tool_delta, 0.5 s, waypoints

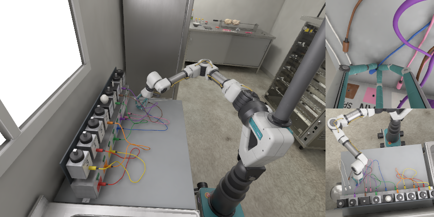R -105 763 971, -34 93 15, -45 -2 -89, 2, tips 0 -14 199, 2 1 199, -6 2 201. Base. Camera 781, 6 61 79, 100 -9 0

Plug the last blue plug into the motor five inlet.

R530446417492508477502t500507498i490495496m513493494 B500500500
